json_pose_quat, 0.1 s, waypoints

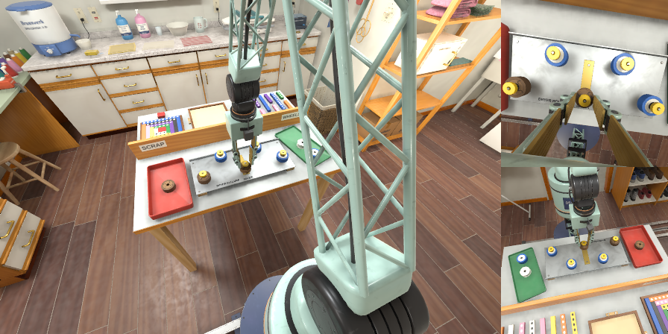R 601 15 78, 0 0 -100, 0 -100 0, 47. Camera 53 184 707, 61 -22 -76, -33 -94 0
{"arm": {"position": [0.601, 0.015, 0.078], "rotation": [0.000, 1.000, 0.001, 0.000], "gripper": 0.047}}

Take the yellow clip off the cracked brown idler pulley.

{"arm": {"position": [0.600, 0.015, 0.078], "rotation": [0.000, 1.000, 0.000, 0.000], "gripper": 0.019}}
